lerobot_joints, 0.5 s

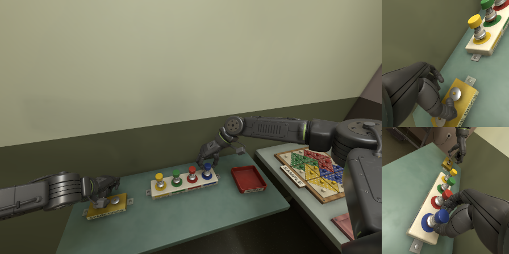R joints 98 54 -112 93 125 -50 -58, 519 -202 845, 0 -2 -100, 17 98 -2, 30, tips 15 19 105, 20 61 106, 5 61 105, -8 36 47, -18 35 43. L joints 104 51 -125 118 49 -42 65, 502 159 817, 0 0 -100, -92 40 0, 24, tips 13 -14 91, 13 -65 92, 5 -37 63, -8 -34 56, -18 -32 50. Torso joints 628. Base. Camera 139 -24 1317, 79 -22 -56, -27 -96 0
{"right_j1.pos": 97.5, "right_j2.pos": 54.0, "right_j3.pos": -112.1, "right_j4.pos": 92.8, "right_j5.pos": 124.9, "right_j6.pos": -50.2, "right_j7.pos": -58.0, "right_grip.pos": 37, "right_thumb_x.pos": 14.9, "right_thumb_y.pos": 18.6, "right_thumb_z.pos": 104.6, "right_index_x.pos": 20.5, "right_index_y.pos": 61.2, "right_index_z.pos": 105.9, "right_middle_x.pos": 5.4, "right_middle_y.pos": 61.1, "right_middle_z.pos": 104.7, "right_ring_x.pos": -8.1, "right_ring_y.pos": 36.1, "right_ring_z.pos": 46.8, "right_little_x.pos": -18.2, "right_little_y.pos": 34.8, "right_little_z.pos": 42.9, "left_j1.pos": 103.5, "left_j2.pos": 51.3, "left_j3.pos": -124.9, "left_j4.pos": 118.1, "left_j5.pos": 48.8, "left_j6.pos": -41.7, "left_j7.pos": 64.9, "left_grip.pos": 29, "left_thumb_x.pos": 13.1, "left_thumb_y.pos": -14.5, "left_thumb_z.pos": 90.9, "left_index_x.pos": 13.4, "left_index_y.pos": -64.5, "left_index_z.pos": 91.7, "left_middle_x.pos": 5.1, "left_middle_y.pos": -36.6, "left_middle_z.pos": 62.8, "left_ring_x.pos": -8.5, "left_ring_y.pos": -33.7, "left_ring_z.pos": 55.9, "left_little_x.pos": -18.1, "left_little_y.pos": -32.4, "left_little_z.pos": 50.3, "t1.pos": 628.3, "forward.pos": 0.0, "left.pos": 0.0, "turn_left.pos": 0.0}

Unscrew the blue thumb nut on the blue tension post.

{"right_j1.pos": 104.1, "right_j2.pos": 57.8, "right_j3.pos": -119.7, "right_j4.pos": 116.0, "right_j5.pos": 58.5, "right_j6.pos": -44.5, "right_j7.pos": 53.8, "right_grip.pos": 41, "right_thumb_x.pos": 13.4, "right_thumb_y.pos": 16.7, "right_thumb_z.pos": 104.6, "right_index_x.pos": 19.5, "right_index_y.pos": 62.5, "right_index_z.pos": 105.9, "right_middle_x.pos": 5.4, "right_middle_y.pos": 62.1, "right_middle_z.pos": 105.7, "right_ring_x.pos": -8.0, "right_ring_y.pos": 34.4, "right_ring_z.pos": 53.1, "right_little_x.pos": -18.3, "right_little_y.pos": 32.8, "right_little_z.pos": 48.3, "left_j1.pos": 103.4, "left_j2.pos": 51.2, "left_j3.pos": -124.9, "left_j4.pos": 117.9, "left_j5.pos": 48.6, "left_j6.pos": -41.6, "left_j7.pos": 65.0, "left_grip.pos": 29, "left_thumb_x.pos": 13.0, "left_thumb_y.pos": -15.0, "left_thumb_z.pos": 90.3, "left_index_x.pos": 12.7, "left_index_y.pos": -64.0, "left_index_z.pos": 91.8, "left_middle_x.pos": 5.1, "left_middle_y.pos": -36.6, "left_middle_z.pos": 62.9, "left_ring_x.pos": -8.5, "left_ring_y.pos": -33.7, "left_ring_z.pos": 56.0, "left_little_x.pos": -17.9, "left_little_y.pos": -32.3, "left_little_z.pos": 50.2, "t1.pos": 629.5, "forward.pos": -0.1, "left.pos": 0.0, "turn_left.pos": 0.0}
